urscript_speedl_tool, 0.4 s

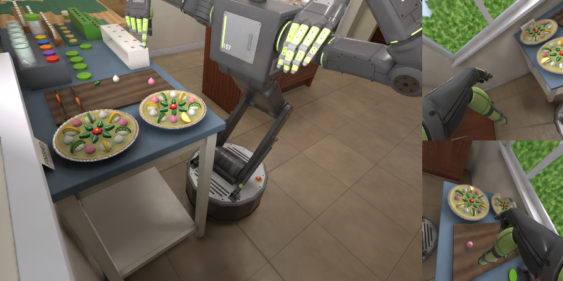R -198 290 818, 1 100 1, 3 1 -100, 72, tips 15 -12 123, 15 105 124, 6 44 74, -10 40 66, -21 39 60. L 210 194 507, 0 100 0, 69 0 73, 96, tips 15 12 123, 21 -106 124, 4 -106 125, -13 -107 122, -28 -104 102. Base. Camera 1339, 5 68 74, 100 -8 0

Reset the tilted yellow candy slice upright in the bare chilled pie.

speedl(in_tool([0.038, 0.067, 0.028, -0.01, -0.10, 0.25]), a=5) # right
rq_move(137) # right
set_thumb([0.000, 0.052, 0.005]) # right
set_index([0.000, -0.048, 0.004]) # right
set_middle([0.000, 0.000, 0.000]) # right
set_ring([0.000, 0.000, 0.000]) # right
set_little([0.000, 0.000, 0.000]) # right
speedl(in_tool([0.001, 0.001, 0.000, 0.00, 0.00, 0.00]), a=5) # left
rq_move(0) # left
set_thumb([0.000, 0.000, 0.000]) # left
set_index([0.000, 0.000, 0.000]) # left
set_middle([0.000, 0.000, 0.000]) # left
set_ring([0.000, 0.000, 0.000]) # left
set_little([0.000, 0.000, 0.000]) # left
set_base([0.000, 0.000, 0.000])
